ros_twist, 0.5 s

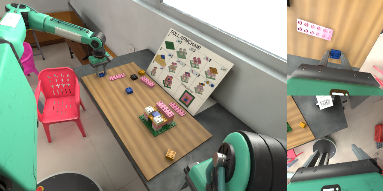R 442 -333 268, 0 0 -100, 0 -100 0, 110. L 426 486 24, 1 0 -100, -97 -25 -1, 38. Base. Camera 288 -346 642, 34 64 -69, 92 -39 8

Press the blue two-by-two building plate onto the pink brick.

right_twist: {linear: {x: 0.000, y: 0.000, z: 0.000}, angular: {x: 0.00, y: 0.00, z: 0.00}}
right_gripper: {position: 0.110}
left_twist: {linear: {x: 0.001, y: -0.004, z: 0.035}, angular: {x: 0.00, y: 0.01, z: 0.00}}
left_gripper: {position: 0.000}
cmd_vel: {linear: {x: 0.000, y: 0.000}, angular: {z: 0.000}}
